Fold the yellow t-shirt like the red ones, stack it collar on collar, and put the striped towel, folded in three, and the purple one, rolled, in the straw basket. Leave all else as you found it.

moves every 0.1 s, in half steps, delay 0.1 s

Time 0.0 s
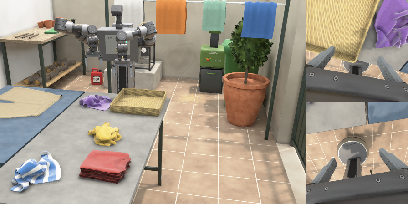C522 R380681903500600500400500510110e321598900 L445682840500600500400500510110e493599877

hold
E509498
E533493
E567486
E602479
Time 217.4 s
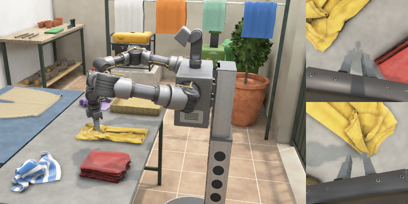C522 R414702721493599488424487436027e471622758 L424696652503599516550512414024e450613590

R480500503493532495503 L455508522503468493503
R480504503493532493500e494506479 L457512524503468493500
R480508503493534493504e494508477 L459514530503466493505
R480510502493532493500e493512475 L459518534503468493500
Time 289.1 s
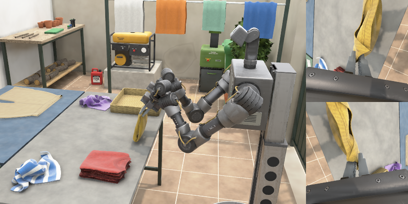C522 R491681706443582496418444514009e565697719 L486681670448582524582556486009e549697627

R500454500e498456498 L498454500e496454503
R500460500e500458500 L500458500e498456500
R500458500e500458500 L500458500e500456500
R502458500e502458502 L502460500e500458500
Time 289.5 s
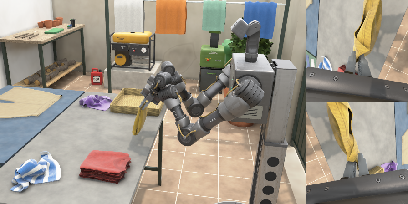C522 R491671706443582496418444514009e565688719 L485671670448582524582556486009e549688627

R502456500e500458500 L500458500e500456500
R500458500e500458500 L500458500e498456500
R500464500e502460500 L500462500e500458500
R500474500e508468501 L502474500e506466497
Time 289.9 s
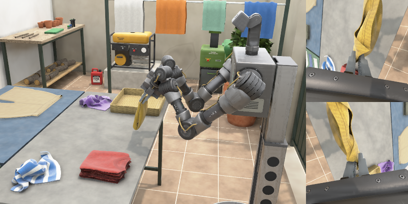C522 R491662706443582496418444514009e565680719 L485662670448582524582556486009e549679627

Re508484501 L502488500e506482497
hold
hold
hold
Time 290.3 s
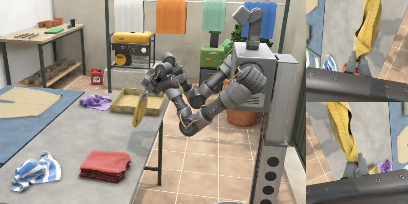C522 R491660706443582496418444514009e567678719 L486660670448582524582556486009e550677627

hold
hold
B500500502
B500500508
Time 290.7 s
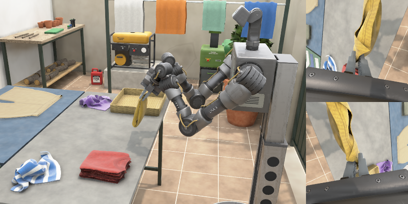C522 R491660706443582496418444514009e566678719 L486660670448582524581556486009e550677627

B500500517
B500500526
R499498496 L499500496 B500500533
L499500496 B500500541
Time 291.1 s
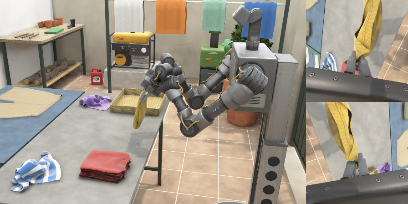C522 R488660698443582492418444510009e562678714 L485660662446582521582556490009e552677621

L500500496 B500500547
R502500498 L500500498500498498500 B500500555
B500500560
R500500498500498500500 L502498498 B500500567
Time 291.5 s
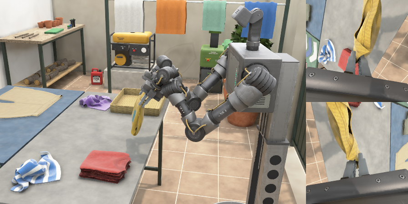C522 R484660676445582484417444498009e555678702 L486660640445582513583556503009e558677608

R500498498 B500500571
B500500575
B500500579
B500500581
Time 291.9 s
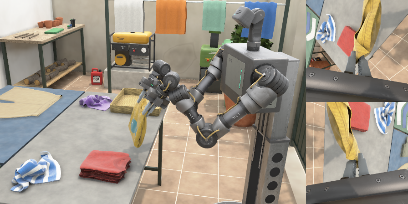C522 R484660644450582473420444480009e548678683 L493660609443582501581556520009e571677593

B500500585
L501500498 B500500587
B500500587
B500500587
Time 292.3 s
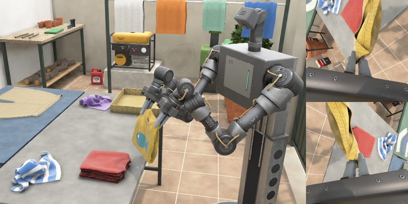C522 R492660607458582461427444461008e544678660 L510660575445582487573555539009e589677578

B500500587
L502498501 B500500584
B500500584
B500500581
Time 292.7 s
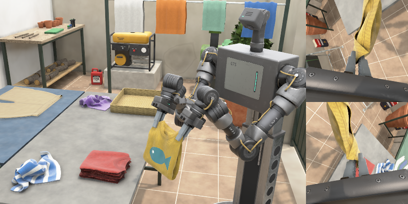C522 R509660573469582452439444444008e547678637 L534660546450582474561555556009e610677569

B500500576
B500500571
B500500567
B500500561
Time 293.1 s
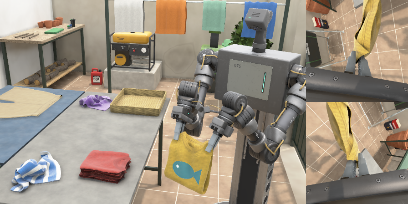C522 R531660547480582447452444432008e553678619 L561660527456582464548556568009e630677566

B500500554
L498500501 B500500547
B500500542
R499500503 B500500534
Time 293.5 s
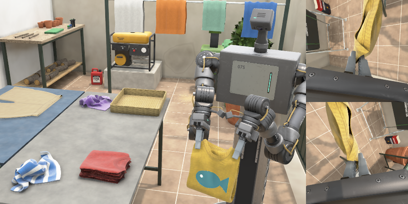C522 R549660532488582444463444426008e560678607 L582660517462582457537556575009e643677565

L499498503 B500500525
R496500502 B500500517
R495498502 L496498502 B500500509
B502500503
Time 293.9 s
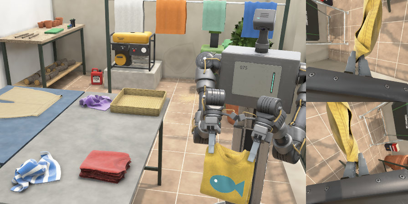C522 R558660526492582443468444424008e563678603 L592660513465582455531556577009e648677566

B509500500
B520500499
B531500499
R499506492 B541500499
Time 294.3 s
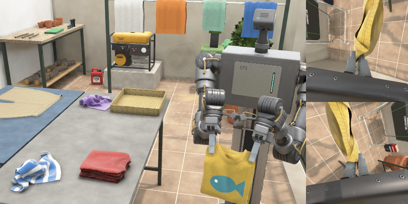C522 R556659523492582443468444424008e560678596 L590659510465582454531556577009e645677559

B550500500
B557500500
B564500500
B568500499
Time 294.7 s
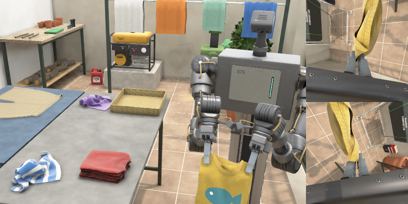C522 R548660502492582443468444424008e551678575 L581660489466582455531556577009e636677538

B570500499
B571500499
B570500499
B568500500
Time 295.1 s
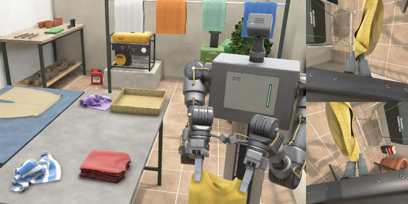C522 R536660475492582443468444424008e539678549 L569660462466582455532555577009e624677511

B564500500
B557500500
B551500499
B541500499
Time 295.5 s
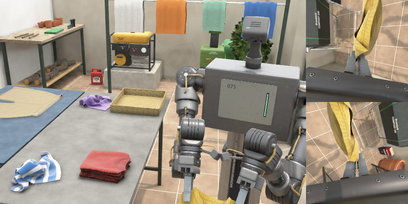C522 R525660451492582443468444423008e529678526 L559660438466582455532555577009e615677489

B532500500
B521500500
B511500500
B503500497
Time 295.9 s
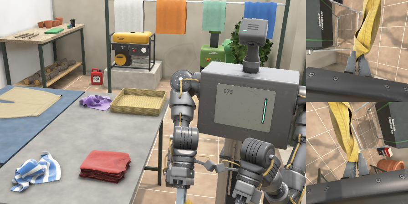C522 R520660440492582444468444423008e525678517 L554660427465582455532555577009e611677479

B500500492
B500500484
B500500475
R496502500 L496502500 B500500466
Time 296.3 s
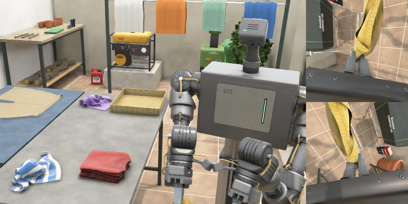C522 R517660443490582443466444425008e523678520 L550660429464582456534556576009e607677479

B500500459
R497498504 B500500452
L499498503498502501500 B500500445
R498498501500502500500 B500500439
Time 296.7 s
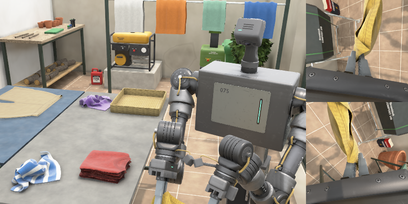C522 R501660454483582445457444429008e517678531 L532660436459582461543556571009e594677479

R498500501 B500500434
B500500429
B500500425
B500500420
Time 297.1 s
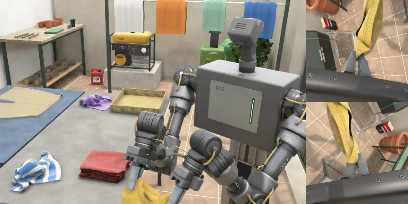C522 R480660476472582450443444440008e510678549 L507660452451582470556556561009e576677482

B500500418
L499500501 B500500415
B500500413
R499500502 B500500414
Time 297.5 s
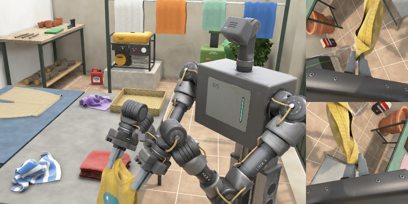C522 R460660508461582458430444455008e507678571 L481660478445582482569556545009e555677491

L502498501 B500500412
B500500413
R502498501 B500500414
B500500418
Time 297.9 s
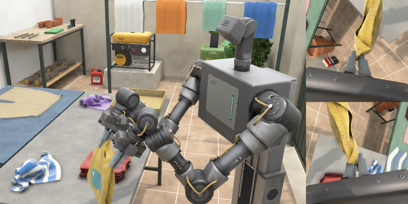C522 R448660545452582469421444474008e510678594 L461660511443582496578556526009e536677505

B500500421
B500500425
B500500429
B500500434
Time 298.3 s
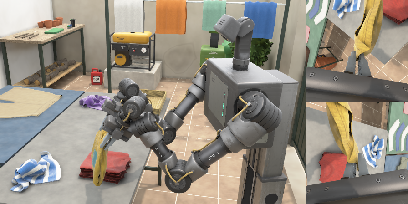C522 R446660580446582481417444492008e517678614 L451660544443582509582556508009e523677521

L502500498 B500500439
B500500446
B500500454
R500500496 L500498496 B500500460
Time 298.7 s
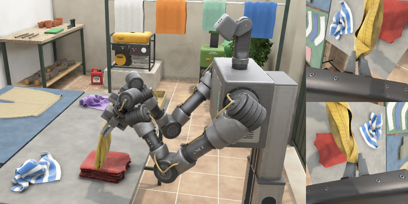C522 R450660606444582490417444506008e525678626 L448660569446582519583556494009e515677534

B500500467
B500500476
R502498498 B500500484
R501498496 L501500496
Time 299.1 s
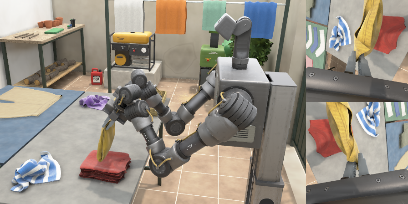C522 R453660618443582495418444514008e529678632 L448660583448582523582556487009e513677540

hold
hold
hold
hold
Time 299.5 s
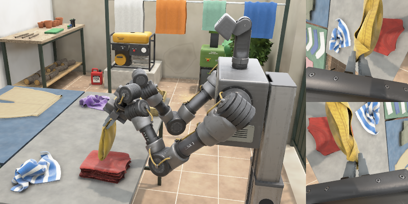C522 R454660619443582495418444514008e529678632 L449660583448582524582556486009e513677540

hold
hold
hold
hold
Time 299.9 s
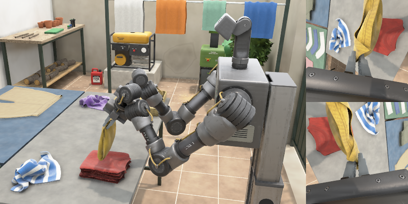C522 R454660619443582495418444514008e529678632 L449660583448582524582556486009e513677540

hold
hold
hold
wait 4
R496500499 L496500501
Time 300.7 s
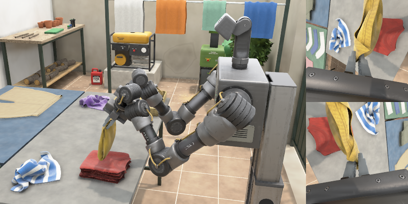C522 R454660619443582495418444514008e529678632 L449660583448582524582556486009e513677540

R492500499 L490500500
R482500499500500502500 L480500499500500502500
R476502500501500504500 L471502499501500504500
R470502501 L464504500
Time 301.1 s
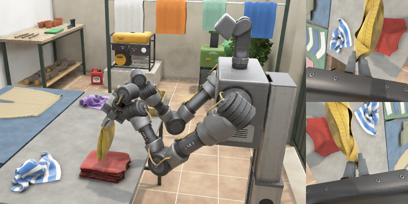C522 R450660619442581496419443514008e528677632 L445660583447581524581557486009e512677540

R466504502501502504500 L460504501499500504500
R464506500501502506500 L458506503499500506500
R466510502501500506500 L460510501
R470510501 L464510502501500504500
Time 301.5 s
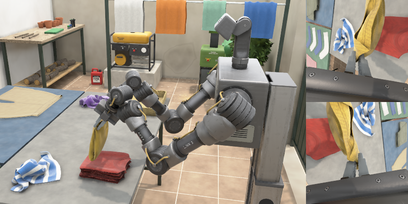C522 R443662619440580497421441514008e527675633 L436662583445580524579559486009e510675540

R472510501501500504500 L464510504501500504500
R474512502501500506500 L466512504501500506500
R472514505501500506500 L466516504501500506500
R474520504499500506500 L467520506501500506500
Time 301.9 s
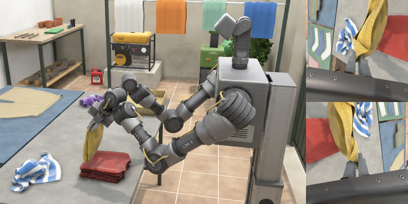C522 R437665620437578497422438513008e526675634 L429665584442578524577562487009e509674539

R474524504499502506500 L465526506501500506500
R478532504501502506500 L468530505
R480534503501500506500 L474532504501500506500
R490534504501500506500 L486532502501502508500
